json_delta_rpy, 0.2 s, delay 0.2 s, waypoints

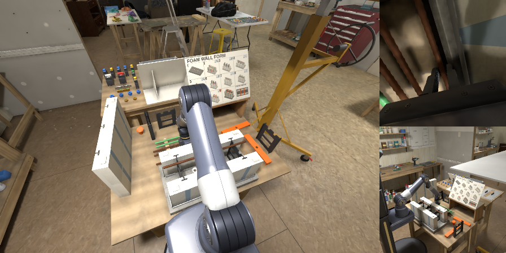R 498 -45 31, -32 0 -95, -95 1 32, 20. Base. Head -20 47. Camera 16 126 821, 64 -24 -73, -35 -94 0

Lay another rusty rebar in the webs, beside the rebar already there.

{"arm": {"position": {"x": -1.5, "y": -0.2, "z": -5.8}, "rotation": {"roll": 0.4, "pitch": -0.5, "yaw": 0.0}, "grip": 0.01}, "base": {"forward": -0.2, "left": 0.0, "turn_left": 0.0}}
